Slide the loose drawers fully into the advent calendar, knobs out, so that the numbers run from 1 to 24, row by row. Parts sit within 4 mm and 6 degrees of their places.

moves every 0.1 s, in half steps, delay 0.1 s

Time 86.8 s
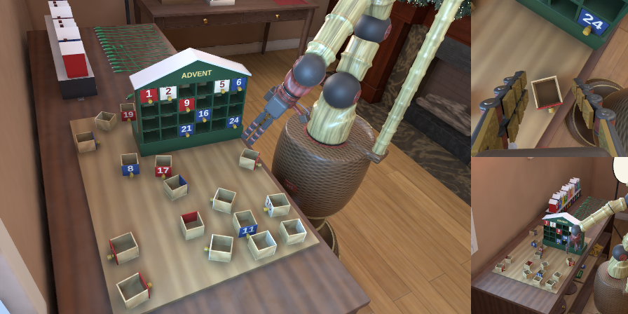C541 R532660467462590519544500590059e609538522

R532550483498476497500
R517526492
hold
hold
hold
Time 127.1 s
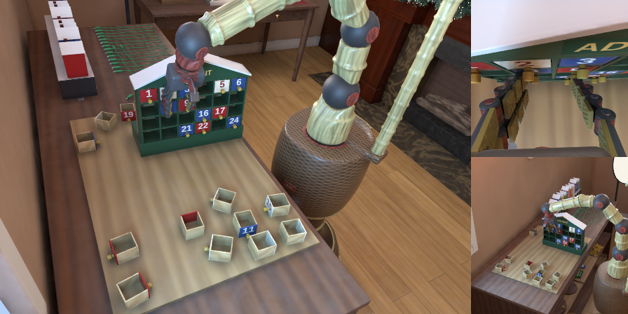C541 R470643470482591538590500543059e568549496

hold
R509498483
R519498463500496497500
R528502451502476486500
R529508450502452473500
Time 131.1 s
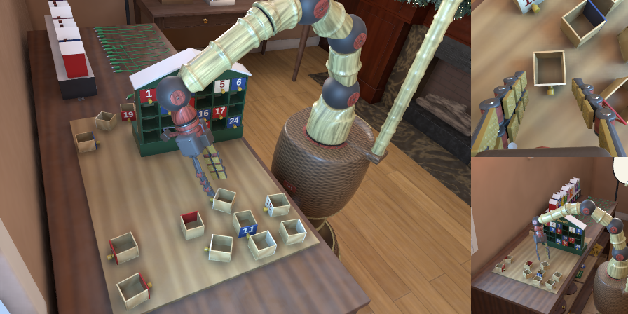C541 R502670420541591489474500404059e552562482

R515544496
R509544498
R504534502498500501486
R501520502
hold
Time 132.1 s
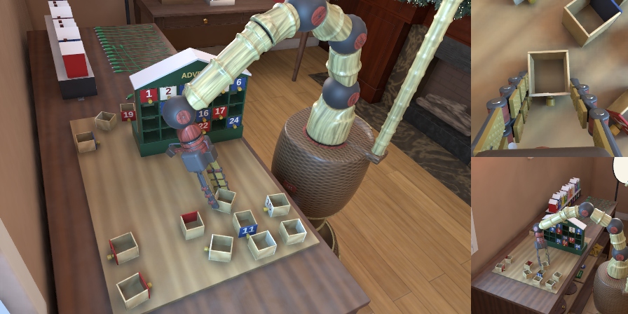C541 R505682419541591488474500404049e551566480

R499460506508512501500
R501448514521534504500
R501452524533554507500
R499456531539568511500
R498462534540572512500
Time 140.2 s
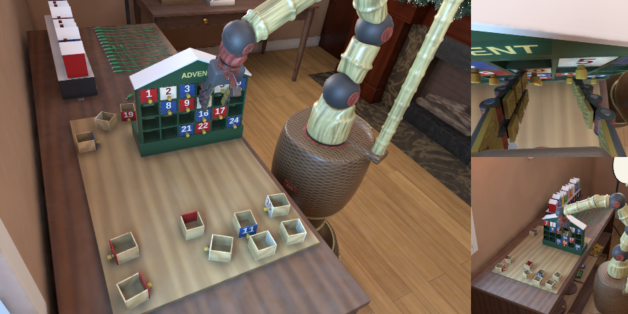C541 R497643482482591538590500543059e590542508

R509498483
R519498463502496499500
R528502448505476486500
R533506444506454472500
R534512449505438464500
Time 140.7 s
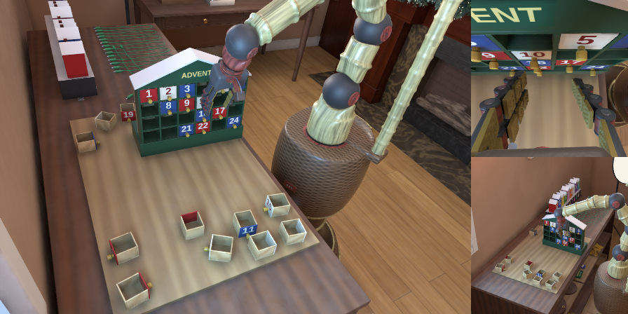C541 R500644476483591538587496548059e590543507

R530514454504432462500
R528514461504428462500
R528512464502428460500
R527514466502428460500
R526514468501426462500
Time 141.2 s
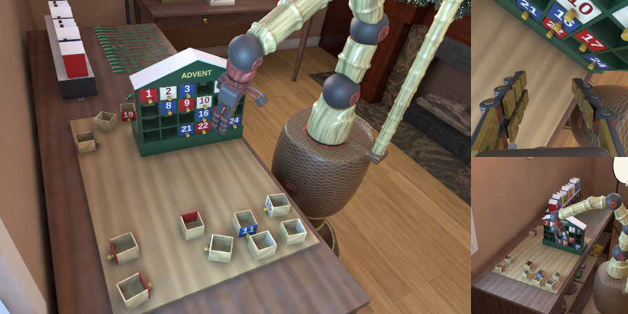C541 R507648463491593535540471587059e587543502

R524514469498426464500
R524512469495426464500
R524512472495426464500
R522512473495426464500
R521512471493426465500
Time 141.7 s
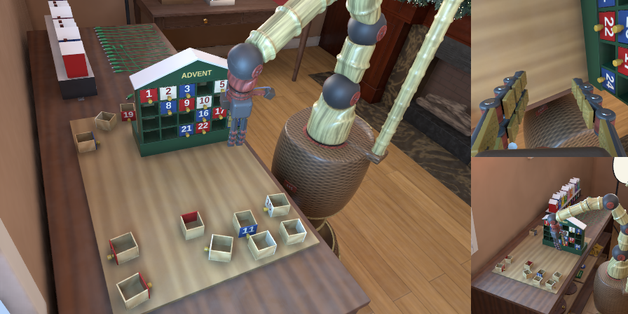C541 R513652455500595531469471590059e584543498

R521512471492426466500
R522510473490426467500
R522510473487426467500
R522510473486426468500
R521510474484426469500
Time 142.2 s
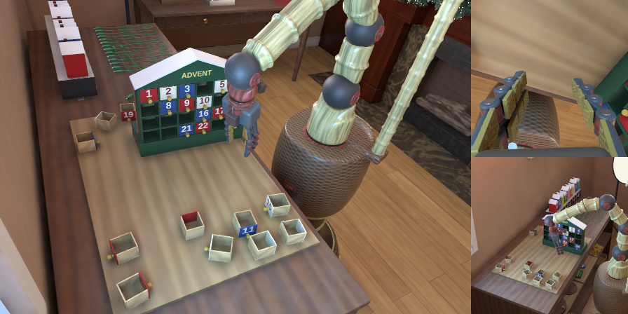C541 R519655447510596527414494551059e581545494

R522512473484426469500
R522512473482426471500
R521512471480424470500
R522510473478424471500
R522510473478426471500
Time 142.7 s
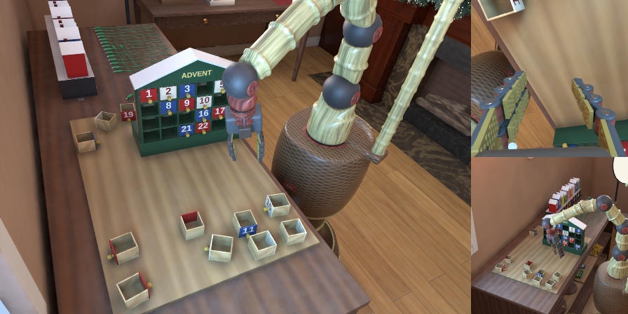C541 R524659439519596523403522487059e578546490

R521510471476426473500
R522512470475426474500
R524512469473426475500
R527514469471428475500
R526514468471428475500
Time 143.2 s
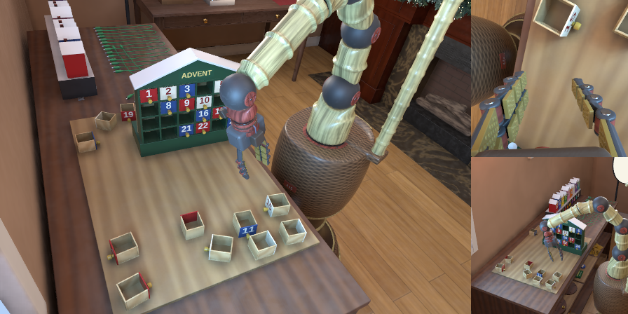C541 R530662431527594519440532426059e575549486

R526514465469428476500
R526514462467428477500
R531518461467432477500
R531516461469436479500
R526514465475452484500
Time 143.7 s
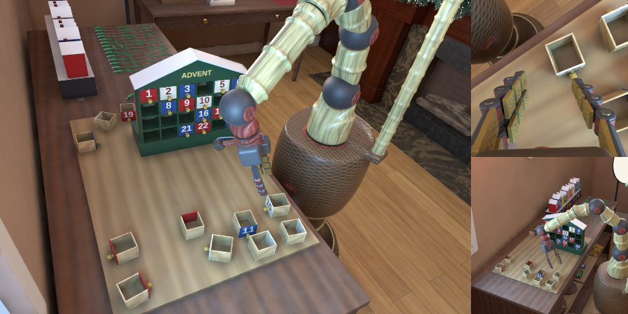C541 R537667421537592514502514401059e572552480

R519510473483468491500
R512506486489484496500
hold
R501496504
hold
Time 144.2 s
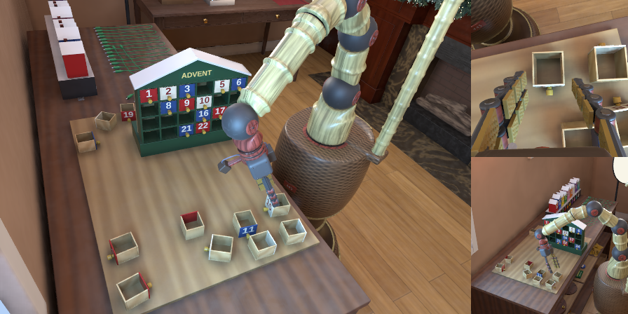C541 R541670415541591512529500404059e571555476

hold
hold
R498496501
R497496502
hold
hold
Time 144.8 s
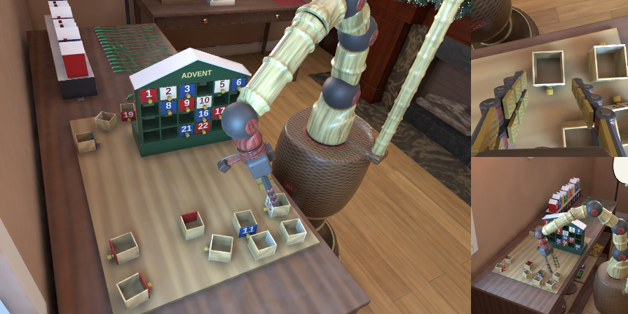C541 R541670415541591512529500404059e571555476

hold
R509506505
R516520508
R519536508
R515548506
R509546505
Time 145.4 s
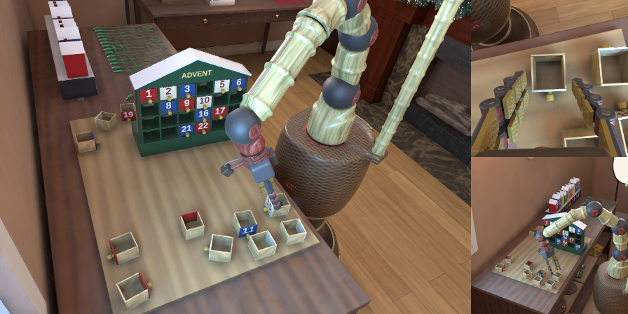C541 R543675416540591512529500404059e571555476

R504536505500500500486
R500518503
hold
R500498503
hold
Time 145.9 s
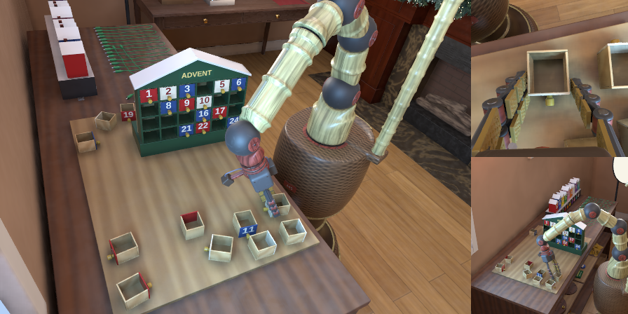C541 R544682416541591512529500404052e569558473

hold
R500494503
R500478503502504503494
R496460505506512505500
R484450515517532512500
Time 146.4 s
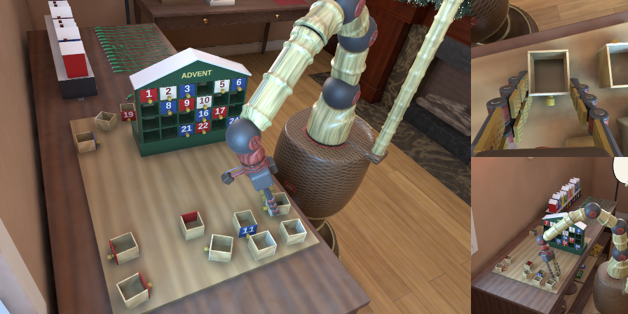C541 R544680416540591512527501404049e570557474

R469454526526552518500
R460464530533566523500
R459474532534570524500
R459482532534572527500
R460484530530572530500
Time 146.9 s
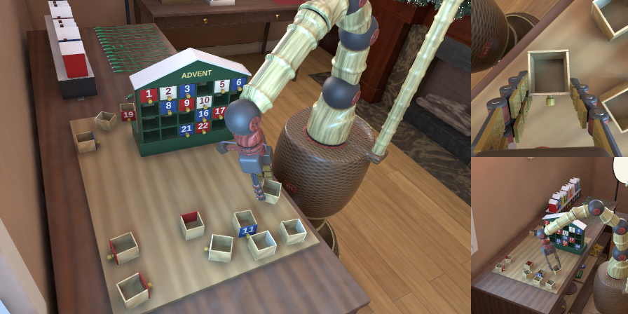C541 R536671422531593517475525407049e572553479

R462486529529574531500
R465486530526574531500
R466488528524574532500
R465488527523574533500
R467486526521574534500
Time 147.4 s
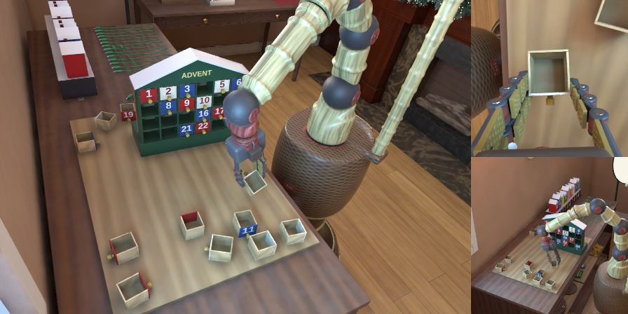C541 R526669429519595523418528450049e573551481

R467486526520576535500
R468488527517576535500
R468488527515574536500
R468488524514574537500
R468488524512574539500
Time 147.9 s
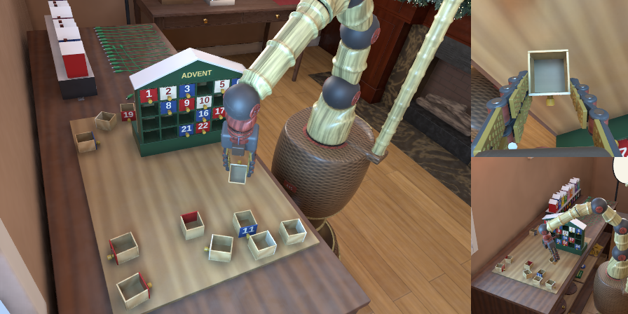C541 R518666435507595529401503516049e574550483

R468488524509574538500
R469488526506574541500
R469488526504574542500
R468488527503574543500
R467486526502574542500
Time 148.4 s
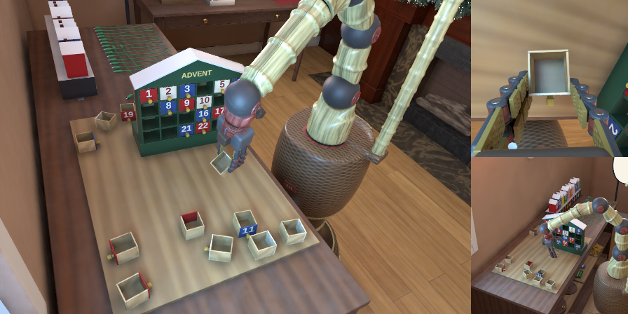C541 R510664441495594535436470571049e575549485

R467486526500572543500
R467486526497572545500
R466486528495570546500
R465486530494570548500
R463486531493570546500
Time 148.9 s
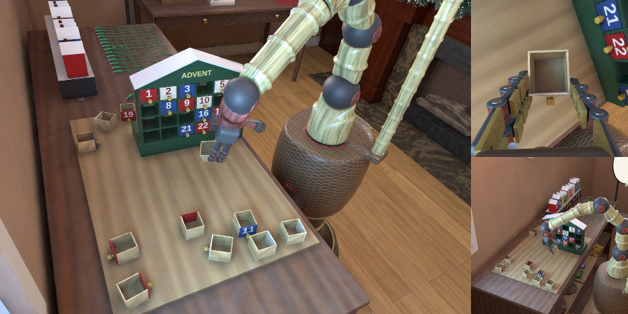C541 R501661447483590540505460592049e576549486

R462486532491568547500
R460486536488568550500
R460486540486566551500
R460486546485562547500
R462490552488548537500
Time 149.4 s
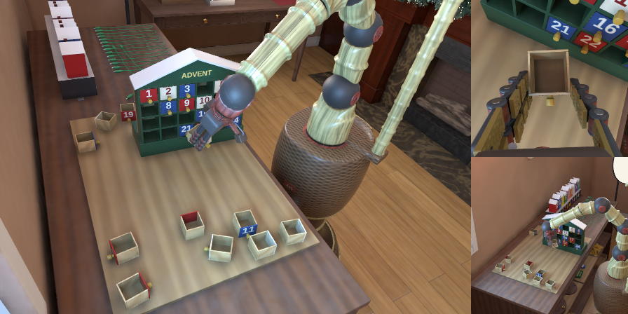C541 R491658456472585545569485571049e576550489

R464492555491532524500
R477496545497514512500
R488496530
R497496512
R500498503500500500500
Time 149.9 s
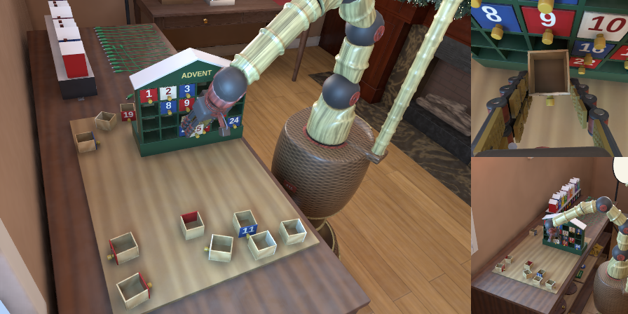C541 R484657466468583547583500556049e576550493

hold
R501498502
R501496504
R498496507
R496496511
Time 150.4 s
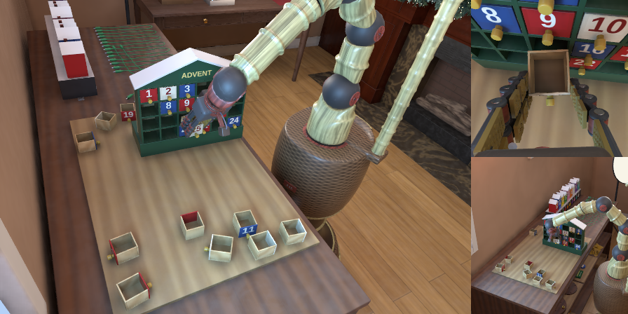C541 R484657466468583547583500556049e576550493

R496498511
R501500512500500503500
R503502510
R502500509497502500500
R497496510495506496500
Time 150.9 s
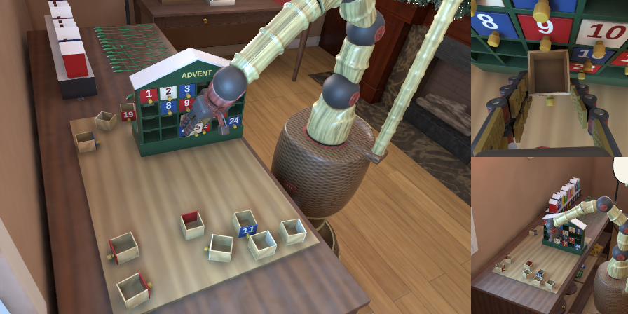C541 R483658468467582546582501557049e576550494

R493494510494508495500
R494494512494508495500
R493494510494508495500
R493494510495508496500
R493494510495508496500
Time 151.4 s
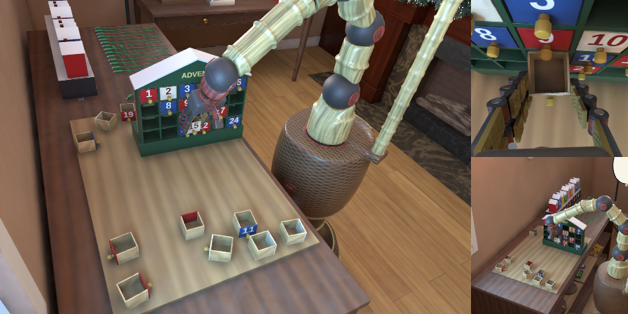C541 R481657470474586544586500551049e575549495

R495494509493508498500
R494494512493508498500
R493494510493508498500
R493494510495506496500
R495492509495506496500
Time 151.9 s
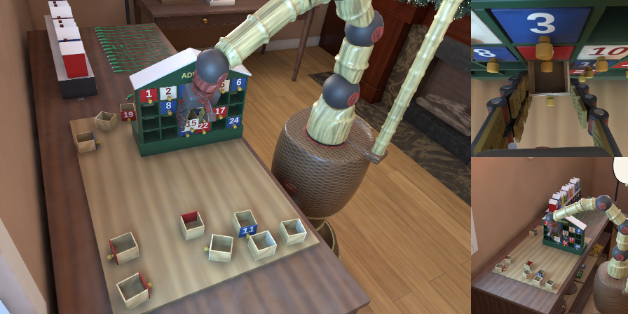C541 R479656472479589540589501545049e573549496

R496494508496504498500
hold
hold
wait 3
R504498502
hold
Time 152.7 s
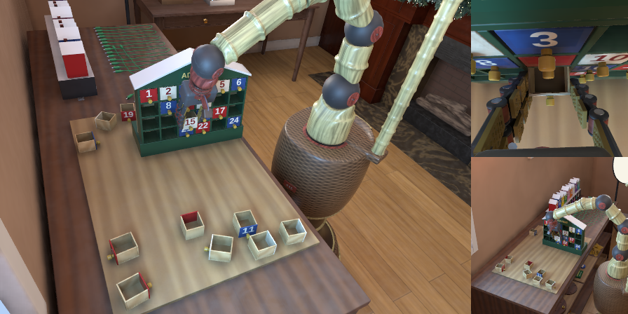C541 R479656473481590539590500543049e572549497

hold
R503496500500502500510
hold
hold
hold
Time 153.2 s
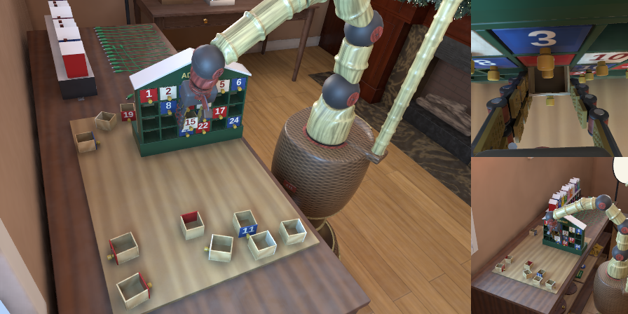C541 R479656473481590539590501543049e572549497

hold
hold
hold
R505498491
R513498475
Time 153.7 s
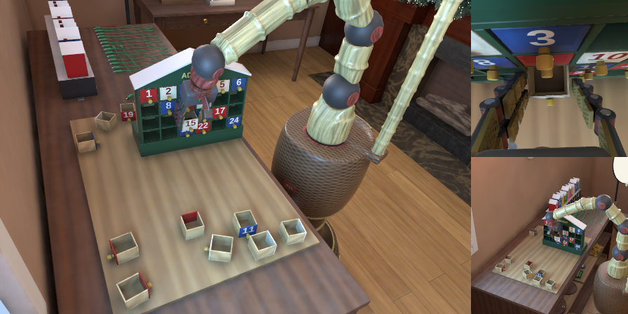C541 R479656473481590539591500542059e572549497

R521498461
R525498453
R524496466
R523496487
R521496511
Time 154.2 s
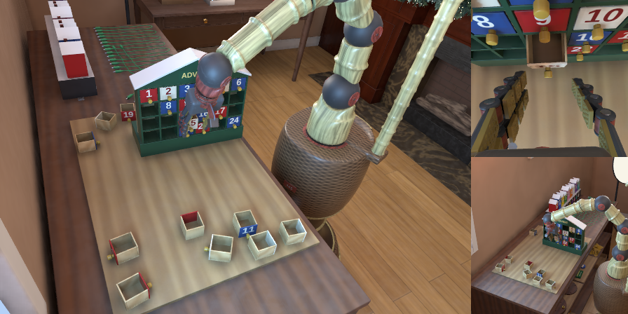C541 R484656464481590540591500543059e573550494

R517498525
R507498535
R494496542
R487496543
R485496537
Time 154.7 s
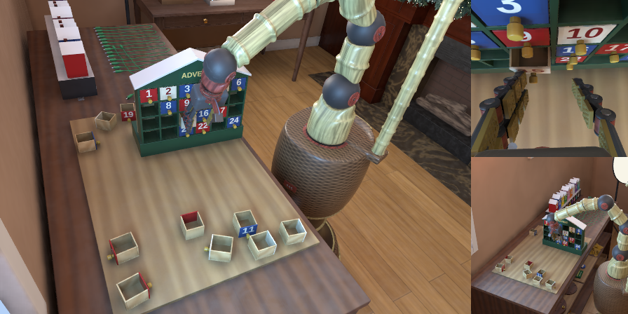C541 R486656471481590539591500542059e576548497

R489496526
R493496518
R497496510
hold
hold
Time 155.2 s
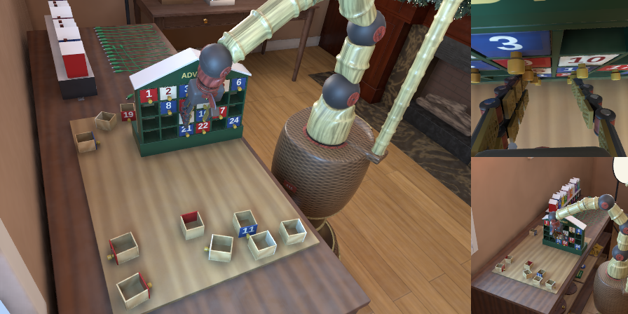C541 R483656476481590539590500543059e576548499

R511498484
R520498460500496497500
R523502437497476487500
R518506428495452474500
R512510430493436468500
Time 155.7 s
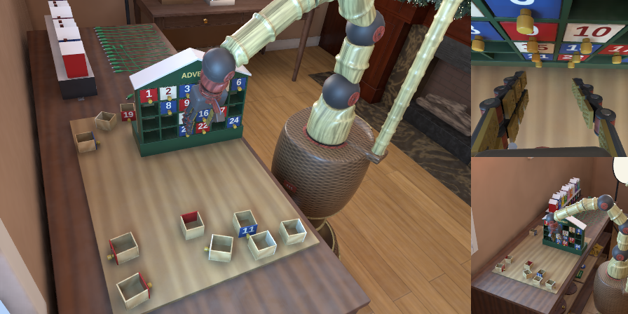C541 R486657467482591536585496552059e575548497

R508510436492428466500
R505510441488424469500
R502508443487422470500
R500510447486422473500
R498510448485422477500
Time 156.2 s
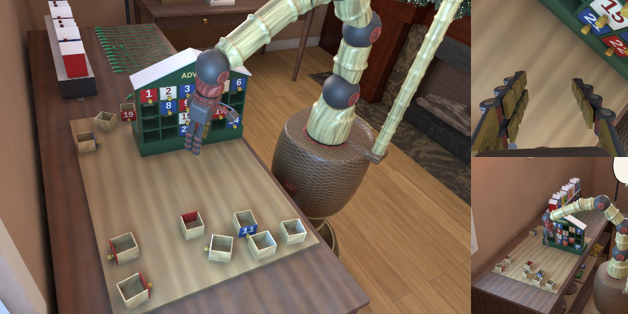C541 R488659450490597520533484593059e572549493

R499510453484422479500
R499508453481422482500
R499506453481420485500
R500508454480420487500
R500508454478420491500
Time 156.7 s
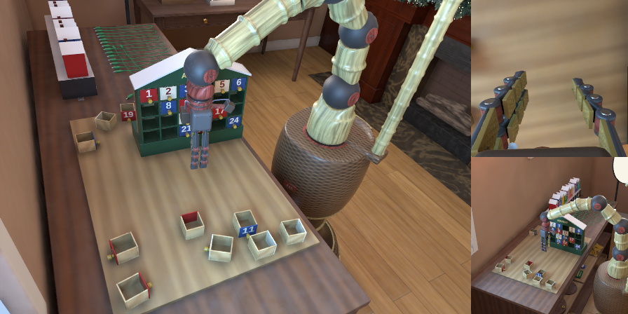C541 R487662437499600502463497593059e567550491

R500508454478422494500
R501508452475422497500
R499508450474422499500
R499508450472422504500
R499508450472422506500
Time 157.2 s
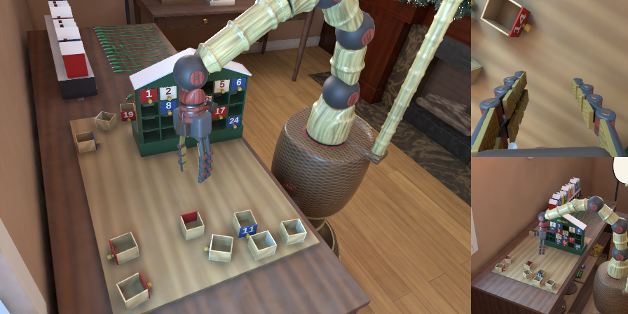C541 R487665425507599484413514547059e562553489

R500508447470422508500
R499510443470424510500
R498510438470428513500
R501510439471434515500
R501508446475450514500
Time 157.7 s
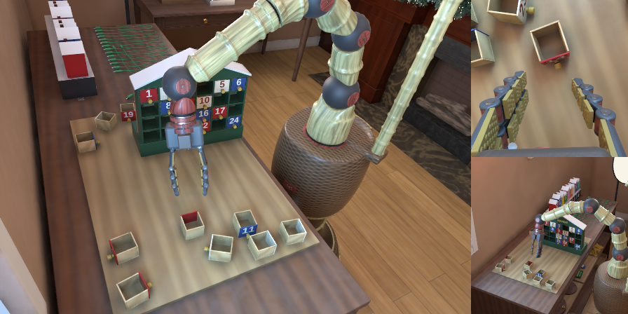C541 R486668410515593468402509480059e556559485

R502506456482466509500
R502502476491484505500
R501498492497494502500
hold
hold
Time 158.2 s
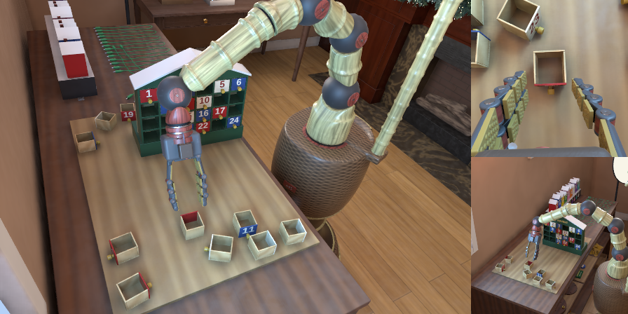C541 R486670402517591462409500459059e553563482

hold
hold
R502508493
R506518485
R508536484
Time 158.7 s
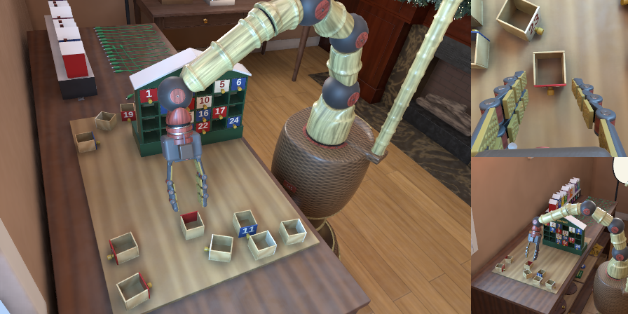C541 R486671401517591462409500459059e552563482

R506548488497500500500
R505548496
R503534500500500500486
R501516502
R501506502
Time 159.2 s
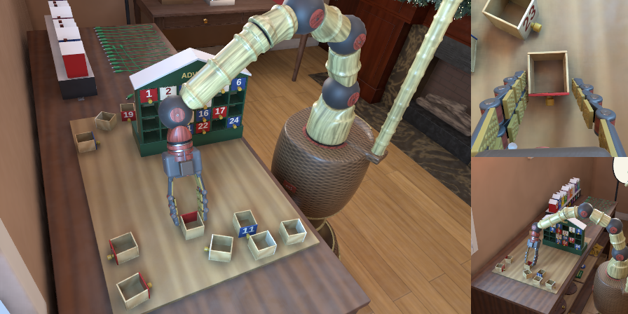C541 R487682399518591462409500459059e550567479

hold
hold
hold
R501494502500502500500
R502478503500504500494
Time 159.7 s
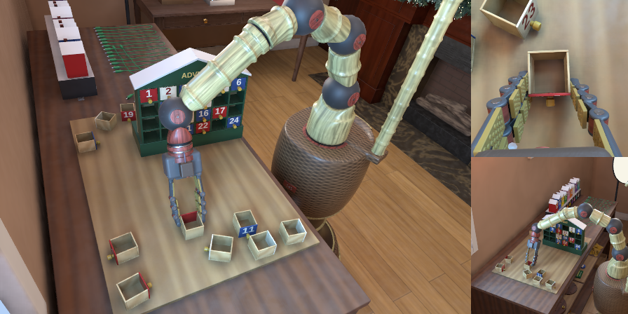C541 R487682399517591462409500459049e549568478

R500460507504510499500
R496450521514530495500
R492450536524550492500
R491460547530564490500
R491470550531568491500
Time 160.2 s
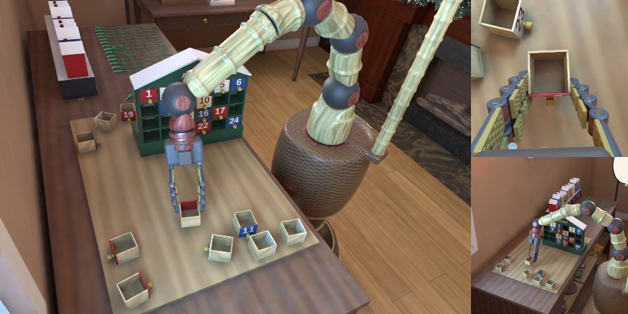C541 R486673403512594468402507484049e553563481

R491480550531572494500
R489482549529572498500
R491484547527574502500
R491482547525574503500
R493482546523574507500
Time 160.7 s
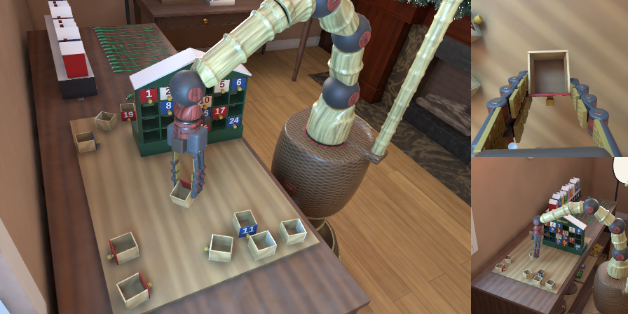C541 R483669415501599487413507548049e558557482

R491484544522574509500
R493486543520576513500
R492484542519576515500
R492484542516574518500
R491484544514574522500
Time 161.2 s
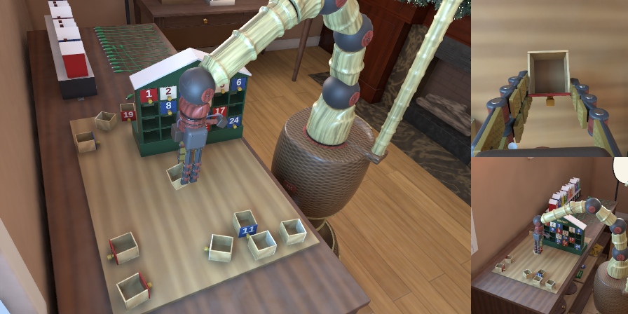C541 R481665426489599508461488591049e562555482

R493484546512574526500
R493484546511572527500
R493484546510572530500
R488482547507570532500
R488482550505570536500
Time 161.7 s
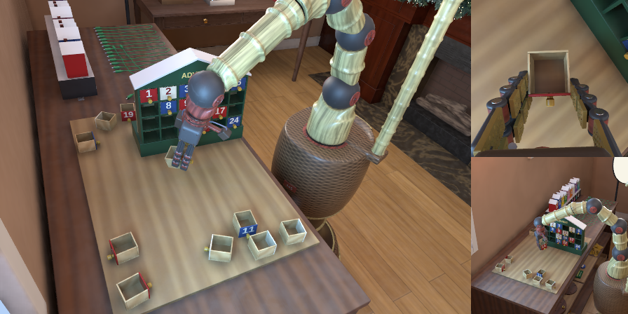C541 R478662438479594528527478594049e565554482

R487482553505568539500
R487484558503566540500
R483484561502560542500
R479488564502544532500
R478490560500526520500
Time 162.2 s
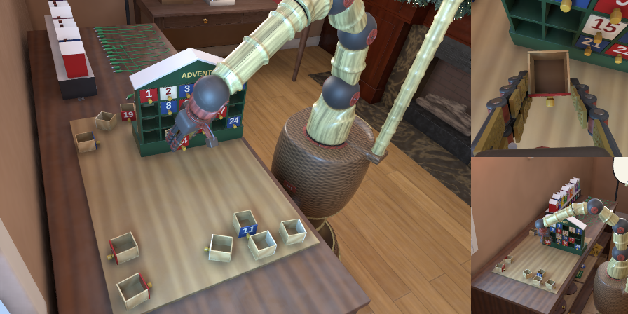C541 R474658451469584545578495563049e566554483

R483494546499512508500
R489496529500504503500
R497496512
hold
hold
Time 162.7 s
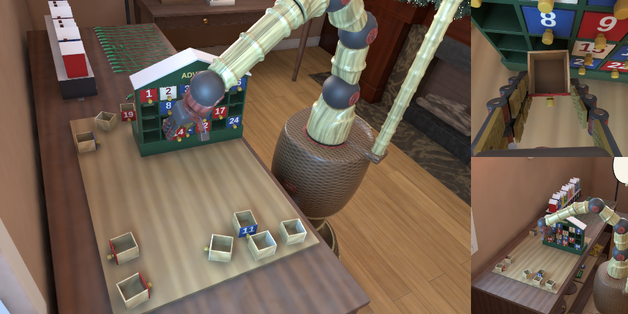C541 R471658460468582547583500556049e566554486

R501496502
R498496507
R496498511497500500500
R495498514
R497498512497498500500
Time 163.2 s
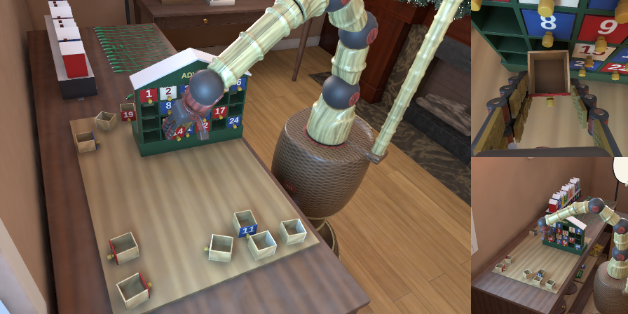C541 R470658461468582547583500556049e566554487

R500500510
R505502509
R502500509497502500500
R497496510496506498500
R495494509494508495500
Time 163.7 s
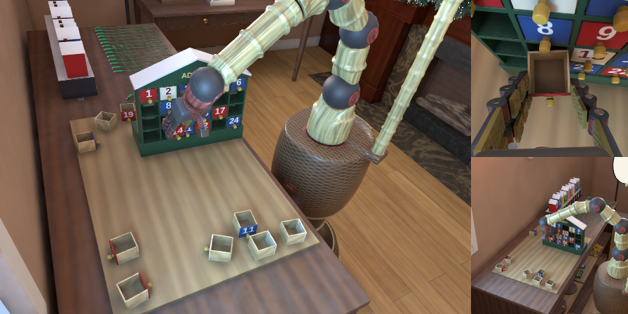C541 R470658462468583545583501556049e567553488

R493494510494510495500
R494494512492510496500
R494494512493508498500
R496494511495508496500
R495494509495508496500
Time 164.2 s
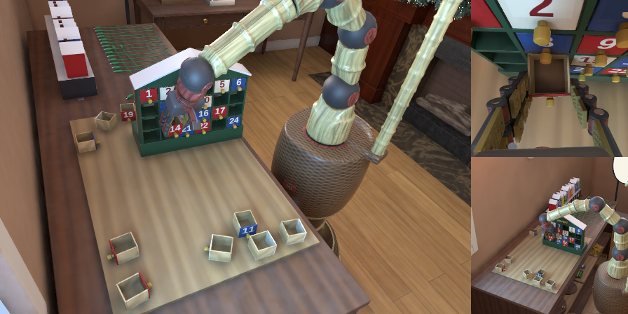C541 R468657464474587542586501550049e564553490

R495494509493508498500
R494492512493506498500
R493492510493506498500
R495494509495508496500
R496496505496506498500
